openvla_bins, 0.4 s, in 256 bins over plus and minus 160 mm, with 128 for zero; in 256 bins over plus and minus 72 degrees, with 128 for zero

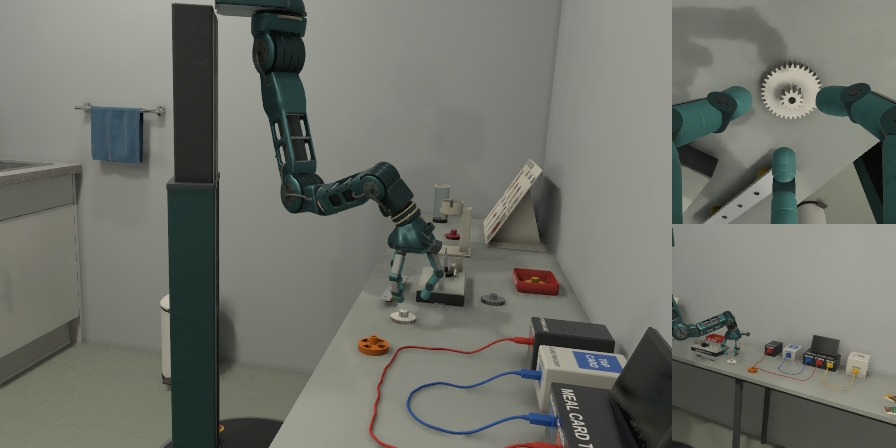R 153 143 1243, -3 98 21, -99 -6 11, 51, tips 0 -34 153, 29 17 153, -30 17 153. Base. Camera 453, 4 -98 -21

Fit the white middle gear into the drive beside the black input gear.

123 140 133 128 127 127 88 128 128 128 128 128 128 128 128 128 128 128 128
